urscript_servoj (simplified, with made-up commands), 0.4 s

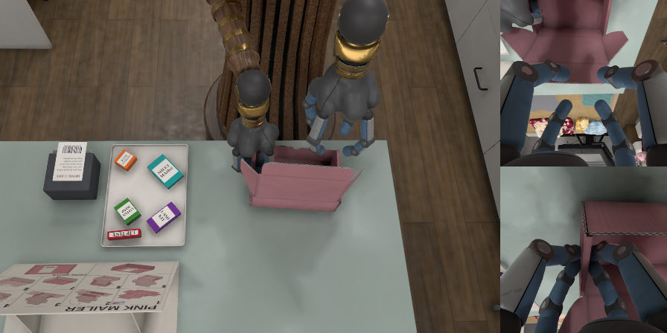R joints -8 -6 -8 92 -3 -70 -27, 544 -113 905, 27 4 -96, 69 69 22, 11, tips 0 -15 177, 15 3 177, 2 15 177, -14 -3 176. L joints -42 11 19 114 -10 -109 -29, 604 41 1195, 28 0 -96, -66 73 -19, 60, tips 0 40 179, 40 0 179, 0 -40 179, -40 0 179. Torso joints 723. Base. Camera 1035 -171 2040, -40 4 -92, 2 100 4
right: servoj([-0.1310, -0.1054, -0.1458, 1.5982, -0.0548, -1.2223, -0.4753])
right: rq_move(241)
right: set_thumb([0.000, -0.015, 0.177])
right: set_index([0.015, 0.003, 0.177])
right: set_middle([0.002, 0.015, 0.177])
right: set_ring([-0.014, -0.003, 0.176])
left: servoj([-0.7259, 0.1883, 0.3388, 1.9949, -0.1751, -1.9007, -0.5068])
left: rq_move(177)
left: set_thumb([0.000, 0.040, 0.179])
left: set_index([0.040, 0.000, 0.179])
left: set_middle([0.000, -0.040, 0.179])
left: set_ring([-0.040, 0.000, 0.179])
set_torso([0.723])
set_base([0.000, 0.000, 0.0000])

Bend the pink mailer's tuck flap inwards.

right: servoj([-0.1308, -0.1037, -0.1457, 1.5941, -0.0542, -1.2194, -0.4745])
right: rq_move(255)
right: set_thumb([0.001, 0.002, 0.166])
right: set_index([-0.013, -0.005, 0.158])
right: set_middle([-0.002, -0.010, 0.160])
right: set_ring([0.008, 0.004, 0.162])
left: servoj([-0.7066, 0.2079, 0.3438, 1.9370, -0.1602, -1.8607, -0.5346])
left: set_index([0.040, 0.001, 0.179])
set_base([0.000, 0.000, 0.0001])
